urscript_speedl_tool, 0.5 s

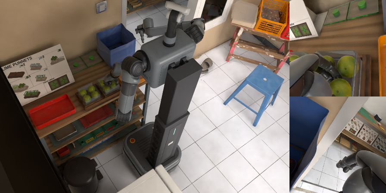R 82 1588 1673, 3 100 -8, -32 9 94, 96, tips 17 -13 122, 29 104 124, 6 107 125, -13 40 67. L -109 1653 1242, 27 96 -5, 94 -27 -22, 41, tips 16 -17 124, 26 -75 125, 6 -74 125, -14 -42 57. Base. Camera 1726, 6 82 57, 100 -7 0

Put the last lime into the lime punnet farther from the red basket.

speedl(in_tool([0.000, 0.000, 0.000, 0.00, 0.00, 0.00]), a=5) # right
rq_move(0) # right
set_thumb([0.000, 0.000, 0.000]) # right
set_index([0.000, 0.000, 0.000]) # right
set_middle([0.000, 0.000, 0.000]) # right
set_ring([0.000, 0.000, 0.000]) # right
speedl(in_tool([0.002, 0.000, 0.000, 0.00, -0.01, 0.02]), a=5) # left
rq_move(122) # left
set_thumb([-0.001, 0.018, 0.000]) # left
set_index([0.000, -0.015, 0.000]) # left
set_middle([0.000, -0.013, 0.001]) # left
set_ring([0.000, 0.000, 0.000]) # left
set_base([0.000, 0.000, 0.000])
